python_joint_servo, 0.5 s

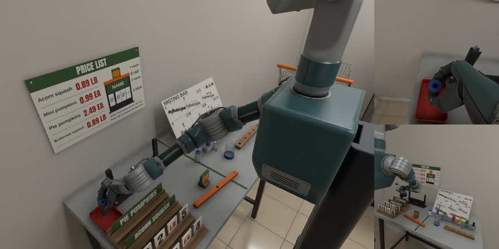R joints 55 -7 -94 61 11 -55 122, 569 265 88, 14 49 -86, 96 -28 0, 22, tips 15 27 124, 24 64 125, 6 64 125, -10 42 56, -22 42 51. Torso joints 887. Base. Camera -9 523 833, 49 -66 -57, -80 -60 0
arm.servo_j([0.960, -0.126, -1.645, 1.064, 0.190, -0.955, 2.136])
arm.gripper.move(0.022)
arm.move_thumb(0.015, 0.027, 0.124)
arm.move_index(0.024, 0.064, 0.125)
arm.move_middle(0.006, 0.064, 0.125)
arm.move_ring(-0.010, 0.042, 0.056)
arm.move_little(-0.022, 0.042, 0.051)
torso.move(0.887)
base.move(0.000, 0.000, 0.000)

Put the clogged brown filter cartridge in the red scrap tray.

arm.servo_j([0.929, -0.189, -1.654, 0.922, 0.176, -0.894, 2.117])
arm.gripper.move(0.007)
arm.move_thumb(0.017, 0.040, 0.120)
arm.move_index(0.023, 0.057, 0.123)
arm.move_middle(0.006, 0.057, 0.123)
arm.move_little(-0.021, 0.041, 0.051)
